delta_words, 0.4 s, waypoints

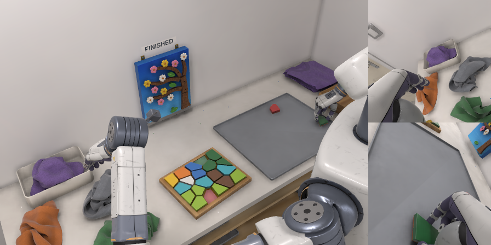R 571 1000 1210, 0 100 0, -100 0 -9, 17, tips 15 24 124, 15 70 125, 7 44 69, -10 40 61, -21 39 55. L -213 670 626, 0 100 0, 79 0 -61, 96, tips 15 12 123, 21 -106 124, 4 -106 125, -12 -107 122, -28 -104 102. Base. Camera 1028, -3 63 77, 100 5 0

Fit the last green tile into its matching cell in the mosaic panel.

R left 51 up 38 near 21 cw 9 tipright 2 close 15t500511498i501489498m500500495r500501495l500501497 L right 0 B500500500
